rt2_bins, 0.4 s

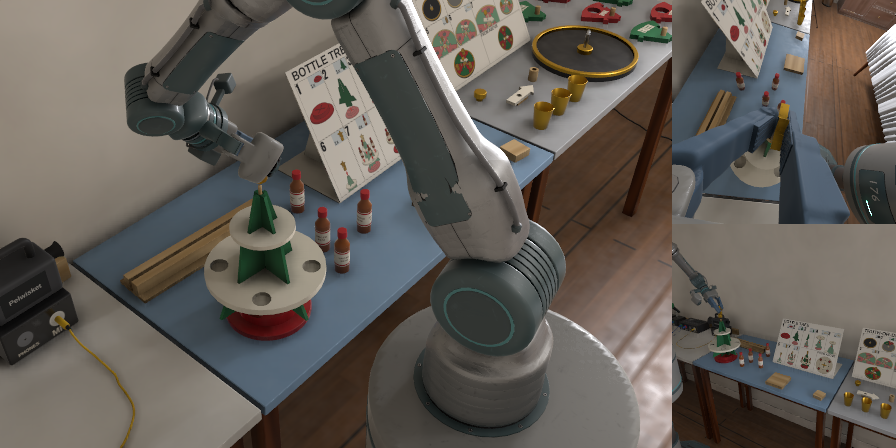R 494 -137 348, -13 -69 -71, -98 18 0, 9. Base. Camera -177 644 1074, 43 -63 -65, -83 -56 0

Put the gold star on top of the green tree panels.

0 129 128 120 128 128 128 254 128 128 128
